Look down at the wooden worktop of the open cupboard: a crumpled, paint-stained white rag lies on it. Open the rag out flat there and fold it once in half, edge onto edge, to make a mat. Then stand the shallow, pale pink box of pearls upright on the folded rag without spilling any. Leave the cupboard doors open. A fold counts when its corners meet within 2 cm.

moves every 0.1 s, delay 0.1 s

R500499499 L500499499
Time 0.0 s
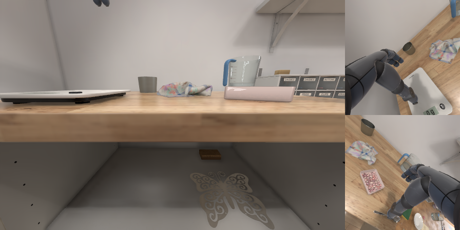C514 R568456302500600501502499600083t517489604i526592607m507592607e626447246 L458450320499600500498500400083t517511604i526408607m507408607e394437269 E500514

R500497498 L500497498
R499492498e498500505 L499492498e502502504
R499486497501500500500e497497507 L499486497501500500500e504500505
R499482497e497492505 L500482497e505495504
R499478497e496487503 L500478497e506490502
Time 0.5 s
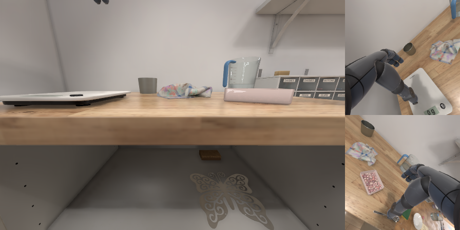C514 R568455302499600501502499600083t517489604i526592607m507592607e625449247 L458449320500600500498500400083t517511604i526408607m507408607e395439270 E500514

R499474498e494485504 L500474498e507487501
R500473499e493484504 L499473499e508486501
R500474499e494483502 L499474499e507485499
R499480499e496485500 L500481498e504487498
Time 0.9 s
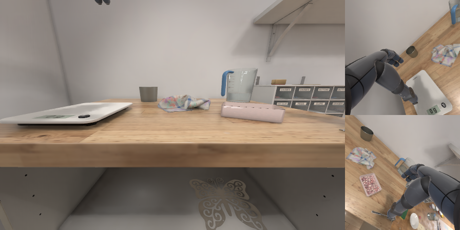C514 R568454303499600501502499600083t517489604i526592607m507592607e623452250 L458448322500600501498501400083t517511604i526408607m507408607e398443272 E500514

R499481499e496485500 L500482499e504487498
R499479499e496485500 L500479499e505485498
R499477499e496483500 L500477499e506484498
R499477499e496482499 L499477498e505483498
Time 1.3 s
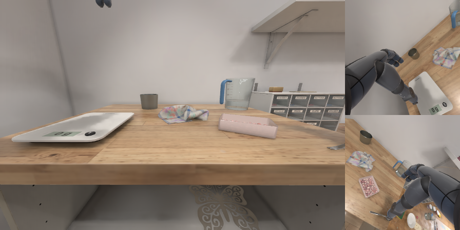C514 R568455305499600501502499600083t517489604i526592607m507592607e622454252 L458449323500600500498500400083t517511604i526408607m507408607e400446272 E500514

R500477499e496482499 L499478499e505483497
R500479499e497484499 L500480499e505484498
R499477499e496483500 L500478500e506483498
R499477499e496482500 L499477499e506483498
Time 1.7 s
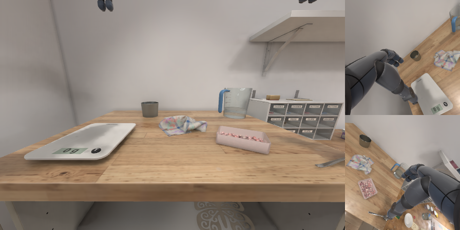C514 R568456307500600501502499600083t517489604i526592607m507592607e620457253 L459450325500600500498500400083t517511604i526408607m507408607e402449272 E500514

R499476499e496482499 L499476499e506482498
R499477499e495482500 L499477499e507482498
R500481500e496486500 L500482499e506486499
R500484500e497489501 L500485500e505489499
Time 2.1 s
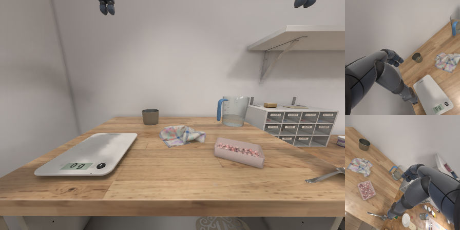C514 R568457309500600501502499600083t517489604i526592607m507592607e618459254 L458450327500600500498500400083t517511604i526408607m507408607e404451273 E500514

R499485499e497489500 L500485500e504489499
R499485498e497488500 L499484499e505489500
R499481499e496487501 L499482499e506488500
R499481500e495488502 L500482499e506487500
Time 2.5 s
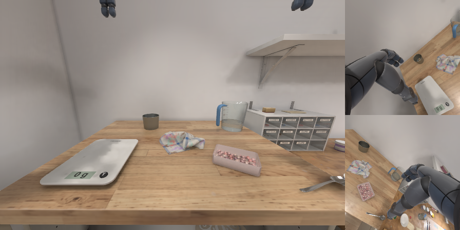C514 R568458310500600501502499600083t517489604i526592607m507592607e617460255 L458451328500600500498500400083t517511604i526408607m507408607e406453273 E500514

R499484500500499500500e496489502 L500484499e505489500
R500488500e497491501 L499488500e505491501
R500492500e496497503 L499493500e506497503
Re496502506 Le505501503
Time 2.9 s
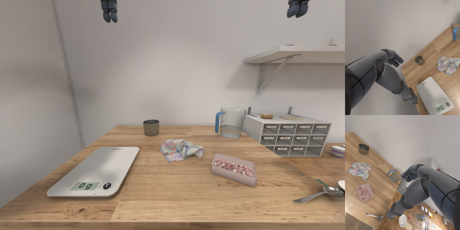C514 R568460312500600501502499600083t517489604i526592607m507592607e616464256 L459454330500600500498500400083t517511604i526408607m507408607e408457274 E500514

hold
R499498498 L500498498500500500500
hold
hold
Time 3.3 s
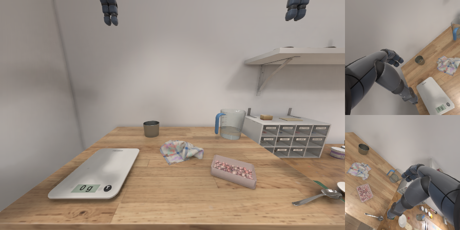C514 R568461312500600501502499600083t517489604i526592607m507592607e615466257 L459455330500600500498500400083t517511604i526408607m507408607e408459275 E500514

E498504
E490524
E479552
E470575
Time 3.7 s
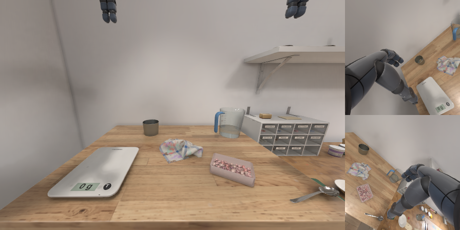C515 R567460313500600501500499600083t517489604i526592607m507592607e615465259 L458454330500600500499500400083t517511604i526408607m507408607e408458274 E500515

E469578
E476559
hold
hold
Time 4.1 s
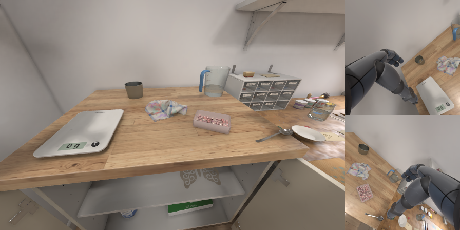C533 R556454322500600501488499599083t517489604i526592607m507592607e610459274 L445448325500600500511500401083t517511604i526408607m507408607e403451263 E493533

hold
hold
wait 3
Rt500498499i500502499m500502499
Rt500491496i500509495m500509495
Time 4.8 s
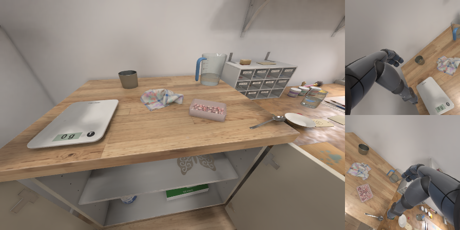C535 R554453323499600501486499599083t517489604i526592607m507592607e609458276 L443447324500600500513500401083t517511604i526408607m507408607e402450262 E491536

Rt499486491i500516490m500514491
Rt499484489i500518488m500516489
Rt498488490i500513490m500513491
Rm500508493
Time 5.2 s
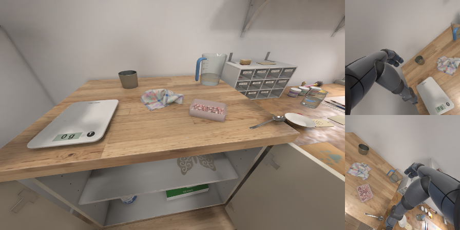C535 R554453323499600501486499599083t516474595i526608597m507608597e609458276 L443447324500600500513500401083t517511604i526408607m507408607e402450262 E491536

hold
Rt502498498
Rm500500499
R499504499500501500500m500500501e500500500
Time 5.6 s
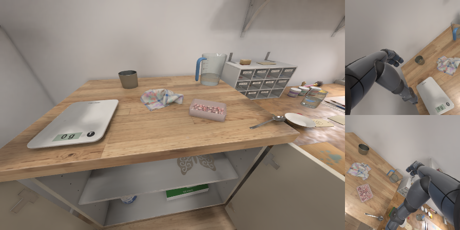C535 R554453323499600501486499599083t516470591i526613592m507613592e609458276 L443447324500600500513500401083t517511604i526408607m507408607e402450262 E491536

R497511500500502500500t501500500i500499501m500499501e505500496
R494521502500504500500t500502501i500498501e507500495
R492531504500506500500t500501501i500498501m500498501e506504496
R490539505500507500500t500502502i500498502e503512500
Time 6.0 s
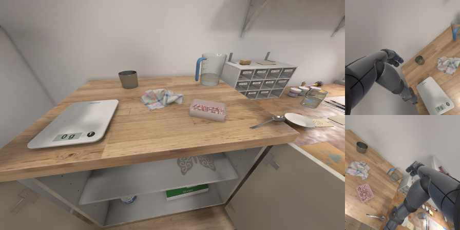C535 R552460324500600501491499600083t517470591i526612593m507612593e611458275 L443447324500600500513500401083t517511604i526408607m507408607e402451262 E491536

R489543505500507500500t500499500i500499501e499518504
R488545506500507500500t500502502i500498502e496520506
R487545506500508500500t500499500i500500501m500500501e496520506
R488546505500508500500t500503502i500497502m500499501e492518507
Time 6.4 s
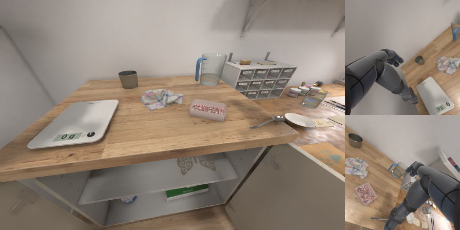C535 R548480327500600500501500600083t517471592i526610594m507610594e611464276 L443447324500600500513500401083t517511604i526408607m507408607e402450262 E491536

R487546505500508500500t500499499i500499501
R488546506500508500500t500502501i500497502m500498501
R488546506500508500500t500509506i500491504m500495502
R488545506500508500500t500502502i500498502m500498502
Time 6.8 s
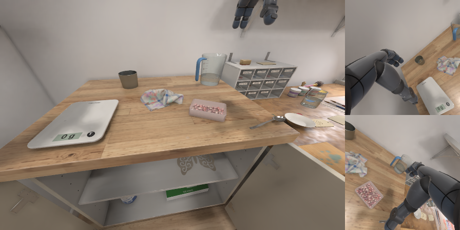C535 R543500331500600500514500599083t517472593i526609595m507609595e608473279 L443447324500600500513500401083t517511604i526408607m507408607e402450262 E491536

R488546506500508500500t500505503i500494502m500498501
R488546506500508500500t500496497i500501500m500501500e483520507
R488545506500507500500t500500499i500498501m500500501e483519506
R488541506501507500500t500507504i500492503m500497502e483520505
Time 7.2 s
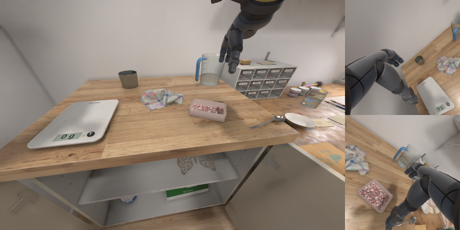C535 R537521334500600499526500597083t517475595i526605597m507605597e602482282 L443447324500600500513500401083t517511604i526408607m507408607e402450262 E491536

R490537505501506500500t500501501i500500501m500500501e483519504
R492528503500505500500t500506504i500494502m500498501
R495518501500503500500t500495497i500503499m500503499
R497509500500502501500
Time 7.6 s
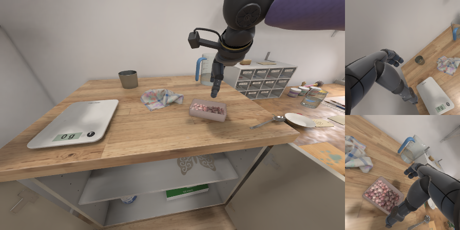C535 R533536336500600499534500594083t517479598i526603599m507603599e596490283 L443447324500600500513500401083t517511604i526408607m507408607e402450262 E491536

R499502500t500496498
hold
hold
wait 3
R501497498
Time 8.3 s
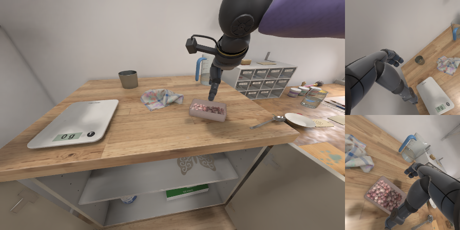C535 R533538336500600499535501594083t517476596i526605598m507605598e594491283 L443447324500600500513500401083t517511604i526408607m507408607e402450262 E491536

hold
hold
hold
R499505498
R498512498501500499500
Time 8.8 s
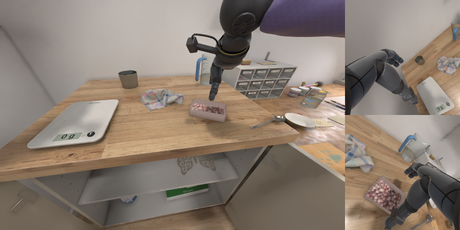C535 R533537336500600499535501594083t517476596i526605598m507605598e595491283 L443447324500600500513500401083t517511604i526408607m507408607e402450262 E491536

R498518499t500503502i500498501m500499501
R498520499t500502502i500496503m500496503
R499520498t500502500i500499500m500499500
R499518499t500504502i500497501m500499500
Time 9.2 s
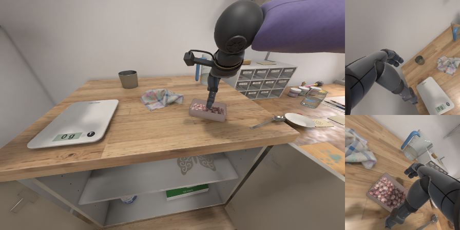C535 R532545336501600500535500594083t517477597i526604599m507604599e593495283 L443447324500600500513500401083t517511604i526408607m507408607e402450262 E491536

R500515499i500497502m500497502e497505500
R500512499t500501501i500499501m500500501
R501505499t500503502i500497502m500499501
R500501499t500501501i500499501m500499501
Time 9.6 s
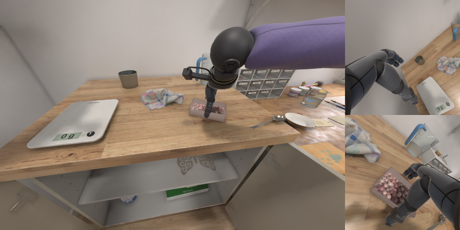C535 R532552336501600500535500594083t517480599i526601601m507601601e592497282 L443446324500600500513500401083t517511604i526408607m507408607e402450262 E491536

R500499499i500498501m500499500
Rt500499500i500496503m500496503
Rt500509505i500489505m500489505
Rt500510505i500489505m500489505
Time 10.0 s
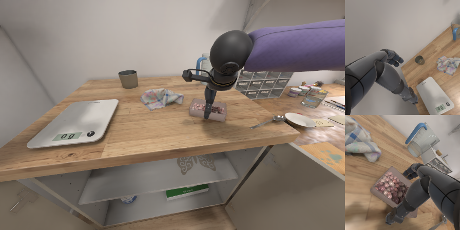C535 R532553336501600500535500594083t517481600i526600602m507600602e592498282 L443446324500600500513500401083t517511604i526408607m507408607e403450262 E491536

Rt500510504i500489503m500489503
Rt500512502i500490501m500490501
Rt500510501i500488500m500488500
Rt500504500i500495500m500495500
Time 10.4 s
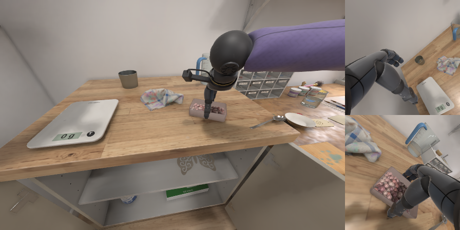C535 R532553336501600500535500594078t517493605i526586607m507586607e592498282 L443446324500600500513500401083t517511604i526408607m507408607e402450262 E491536

Rt500496499i500499500m500501500
Rt500502501i500498500m500500501
Rt500506502i500495501m500499501
hold
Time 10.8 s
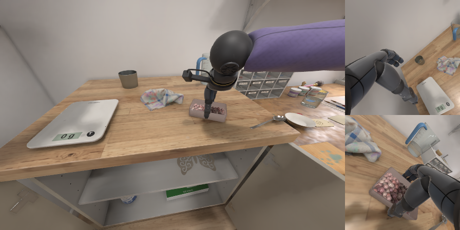C535 R532553336501600500535500594077t517492604i526584606m507584606e592498282 L443446324500600500513500401083t517511604i526408607m507408607e402450262 E491536

Rt500512503i500489500m500493500
hold
hold
R502491499
R504484500i500491500
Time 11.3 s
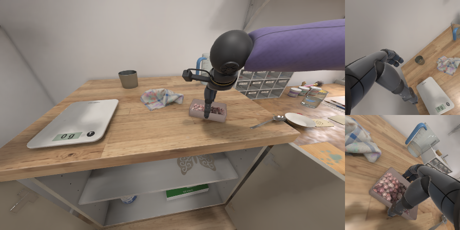C535 R532553336501600500535500594075t517492605i526583607m507583607e592498282 L443446324500600500513500401083t517511604i526408607m507408607e402450262 E491536

R510483502500498500500
R516487504500496500500
R521492506500493500500
R524496507500490501500
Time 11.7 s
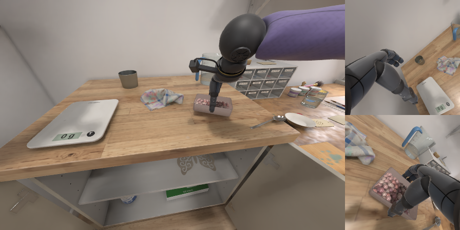C535 R536547337501600500532500595075t517492605i526583607m507583607e597495281 L443446324500600500513500401083t517511604i526408607m507408607e403450262 E491536

R529498509500488501500e526491488
R533499510500488500500e526490487
R535499511500488500500e524492486
R534499511500488501500e522493486
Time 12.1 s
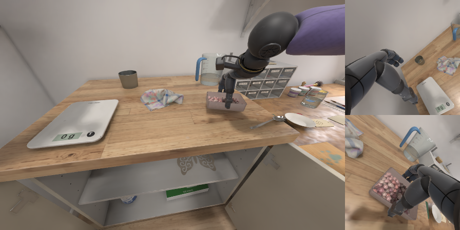C535 R549546341500600500516500599075t517492605i526583607m507583607e608491276 L443446324500600500513500401083t517511604i526408607m507408607e402450262 E491536

R530499510500488501500
R525501507500490500500
R518505505500494500500
R512509503
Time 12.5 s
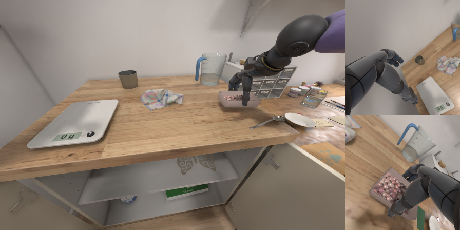C535 R562547346500600500498500600075t517492605i526583607m507583607e616489270 L443447324500600500513500401083t517511604i526408607m507408607e402450262 E491536

R505509501
R501507499
R499506498
R499505499
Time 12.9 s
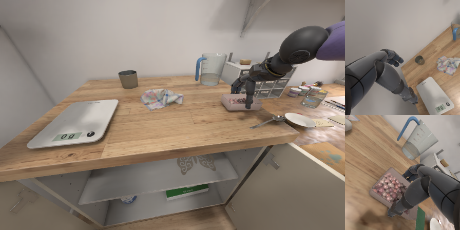C535 R565551347500600500496500600075t517492605i526583607m507583607e617490269 L443447324500600500513500401083t517511604i526408607m507408607e402450262 E491536

hold
hold
hold
Rt500506502i500496500m500497500
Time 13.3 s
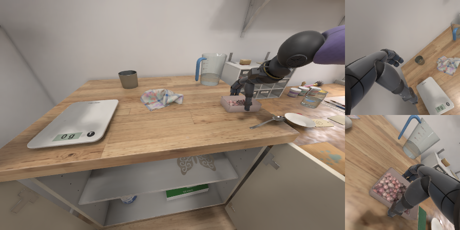C535 R565553347500600500496500600075t517492605i526583607m507583607e616491269 L443447324500600500513500401083t517511604i526408607m507408607e402450262 E491536

Rt501500500i500501500m500501500
Rt500498499i500502500m500502500
Rt500497499i500504500m500504500
Rt500494497i500510499m500510499
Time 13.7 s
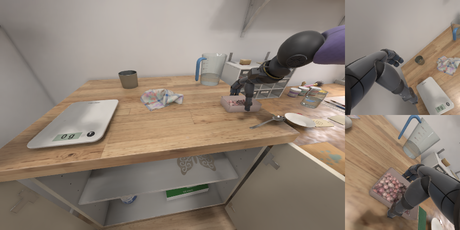C535 R565553347500600500496500600079t517490604i526584607m507584607e616491269 L443447324500600500513500401083t517511604i526408607m507408607e402450262 E491536

Rm500509499
Rt500499499i500506499m500506499
Rt500501501
R500496499t500499500i500502499m500502499
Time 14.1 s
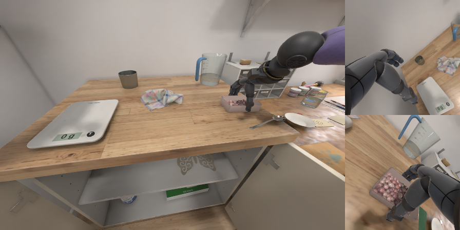C535 R565553347500600500496500600083t517486602i526593606m507593606e616491269 L443447324500600500513500401083t517511604i526408607m507408607e402450262 E491536

R500491499t500499500i500502499m500502499
R500487499t500499499i500502499m500502499
R500484498
R499479498
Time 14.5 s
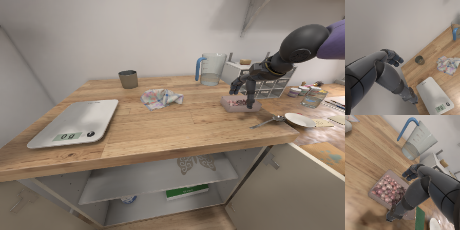C535 R565550347500600500496500600083t517485603i526595605m507595605e617490269 L443447324500600500513500401083t517511604i526408607m507408607e402450262 E491536

R498471499
R493470498
R486476497e495489507
R482485497t500502501i500499500e491494509
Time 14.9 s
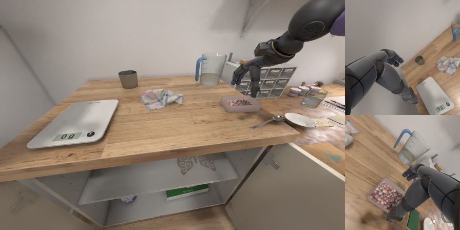C535 R563539346500600500496500600083t517485602i526596604m507596604e618486269 L443447324500600500513500401083t517511604i526408607m507408607e402450262 E491536

R483493498500501500500t500510503i500492502m500496501e490499509
R482499498500502500500t500502501i500495502m500495502
R477500497500502500500t500503502
R469501496499502499500i500496501m500496501
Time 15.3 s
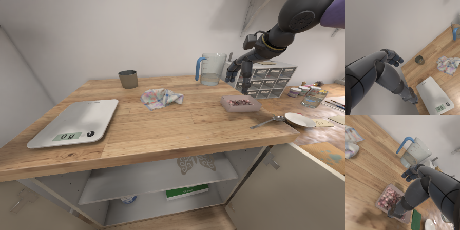C535 R555536346499600500498500600083t517490604i526591606m507591606e614485273 L443447324500600500513500401083t517511604i526408607m507408607e402450262 E491536

R462502496499503499500t500502501i500494500m500494500
R458503496500503500500t500510501
R457503496500503500500t500508501i500495500m500495500
R458502496499503500500t500507500i500494500m500494500e465503516
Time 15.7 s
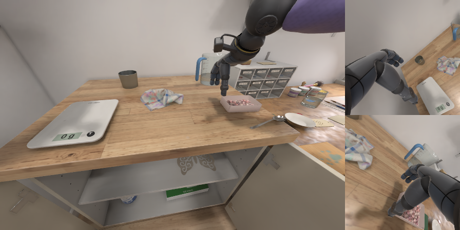C535 R539538345500600499502501600075t517495605i526586606m507586606e604487280 L443446324500600500513500401083t517511604i526408607m507408607e402450262 E491536

R458502495499503500500t500505500i500494500m500494500e463502515
R458502495500503500500t500506500i500489500m500489500e462504513
R458502496500503500500t500506500i500495500m500495500e461505510
R458502496500503500500t500507500i500496500m500496500e459504509
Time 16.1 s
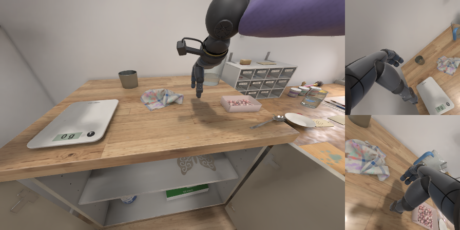C535 R520540344500600497507503600059t517502605i526577606m507577606e588489286 L443447324500600500513500401083t517511604i526408607m507408607e402450262 E491536

R458502495500502500500t500514500i500492500m500496500e458502507
R458502496500502500500t500504500i500495500m500495500
R459502496500503500500t500504500i500493500m500493500
R462503495499503500500t500503500i500490500m500490500
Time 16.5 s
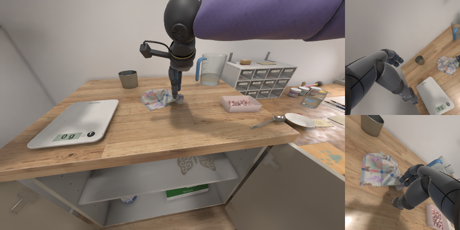C535 R501541343500600497511503599044t517511606i526571606m507571606e571490289 L443447324500600500513500401083t517511604i526408607m507408607e402450262 E491536

R468501496i500495500m500495500
R476500497500502500500t500508500i500495500m500496500
R485500498500502500500t501511498i500493498m500497499
R489501499500502500500t500503500i500495500m500495500
